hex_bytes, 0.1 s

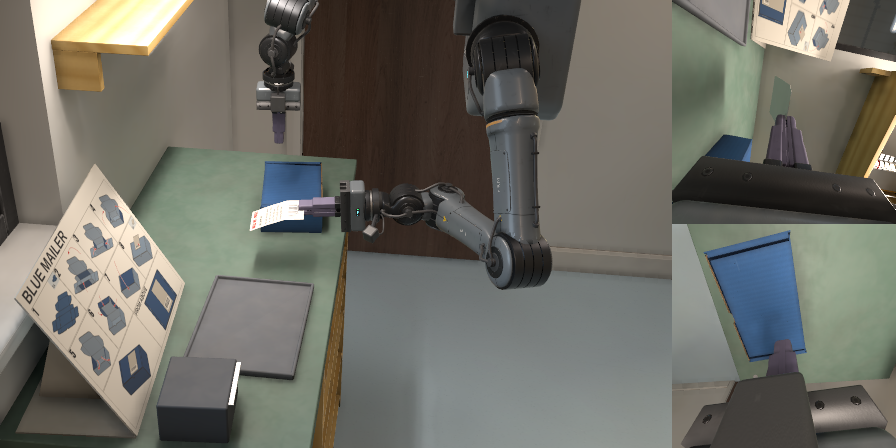R -102 824 1749, 0 100 0, -100 0 -1, 0. L -37 868 1508, -100 6 -2, -6 -100 -1, 0. Base. Camera 993, 2 51 86, 100 -3 0

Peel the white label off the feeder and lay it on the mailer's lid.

800800800800800800FF16D98057CB8068027FAFFF800800800
